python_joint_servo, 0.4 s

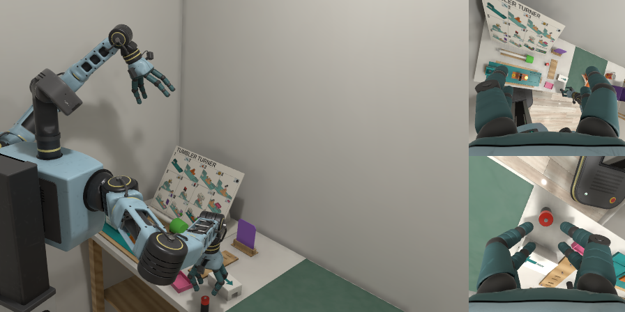R joints 96 127 -115 137 73 -79 -89, 226 -434 861, 0 1 -100, -20 98 1, 39, tips 19 -28 131, 19 28 131, -19 27 131, -19 -27 131. L joints 127 1 -61 55 -83 104 -24, 454 -68 1367, 35 -36 -87, -7 -93 36, 112, tips 19 66 131, 19 -66 131, -19 -66 131, -19 66 131. Torso joints 687. Base. Camera -724 -929 1697, 85 39 -35, 44 -90 7
right.servo_j([1.672, 2.210, -2.003, 2.384, 1.274, -1.376, -1.561])
right.gripper.move(0.039)
right.move_thumb(0.019, -0.028, 0.131)
right.move_index(0.019, 0.028, 0.131)
right.move_middle(-0.019, 0.027, 0.131)
right.move_ring(-0.019, -0.027, 0.131)
left.servo_j([2.213, 0.011, -1.072, 0.959, -1.441, 1.810, -0.426])
left.gripper.move(0.112)
left.move_thumb(0.019, 0.066, 0.131)
left.move_index(0.019, -0.066, 0.131)
left.move_middle(-0.019, -0.066, 0.131)
left.move_ring(-0.019, 0.066, 0.131)
torso.move(0.687)
base.move(0.000, 0.000, 0.000)

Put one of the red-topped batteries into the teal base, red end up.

right.servo_j([1.667, 2.163, -2.119, 2.334, 1.196, -1.279, -1.535])
left.servo_j([2.216, 0.009, -1.072, 0.953, -1.441, 1.811, -0.429])
torso.move(0.686)
base.move(0.000, 0.000, 0.001)
